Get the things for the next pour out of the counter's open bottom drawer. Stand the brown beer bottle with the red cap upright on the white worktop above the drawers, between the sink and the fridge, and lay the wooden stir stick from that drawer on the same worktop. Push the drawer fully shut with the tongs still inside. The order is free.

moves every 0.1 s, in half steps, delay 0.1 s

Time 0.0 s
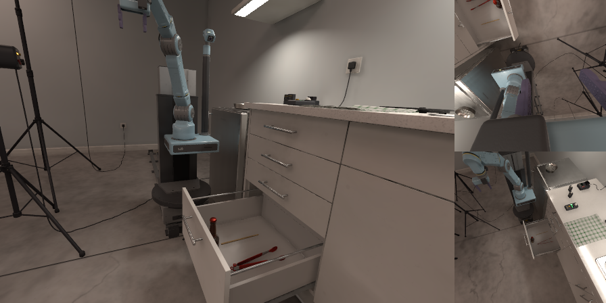C514 R413437478500600499408499460072e424433543

hold
R504508501500496500500
R512518501500490500500
R522534502500480500500
R531550500500472500500
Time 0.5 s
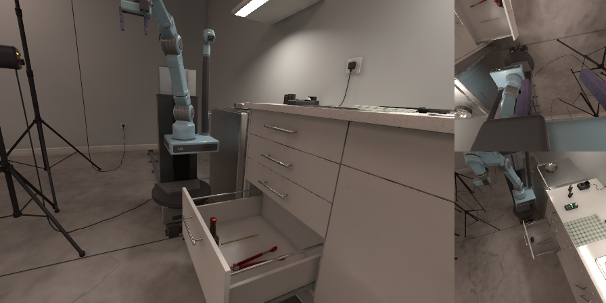C514 R416441478500600500412500453072e425431548

R539560502498468499500
R541564503498466499500
R541566503500462500500
R541566503500462500500
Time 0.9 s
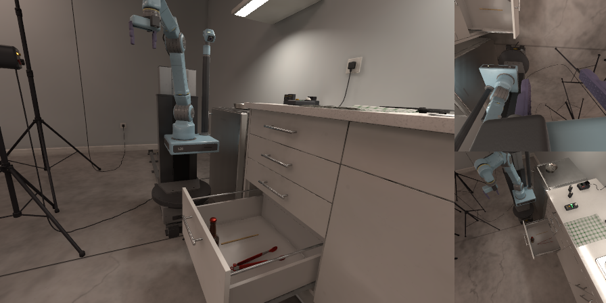C514 R424455478500600500427500431072e428427556

R541566503500464500500
R539564502500464500500
R541566503500464500500
R542564505498464499500
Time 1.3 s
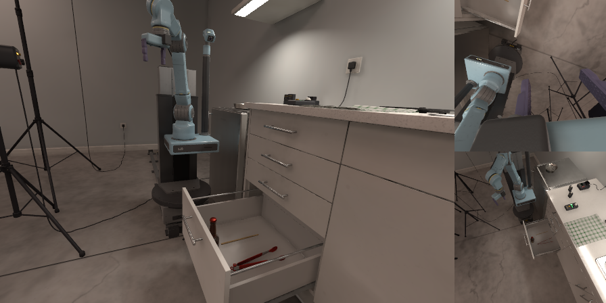C514 R433470479500600500449500414072e430426559

R541564503498464499500
R539566502500464500464
R541568503500462500500
R541566503500464500500
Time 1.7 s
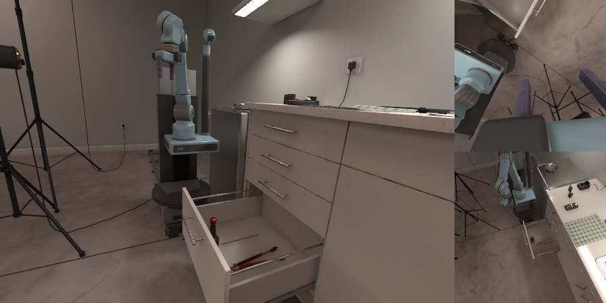C514 R442484479500600500476500403066e431426559

R541566503500464500500
R539564502498464499500
R541564503498464499500
R541566503500464500500
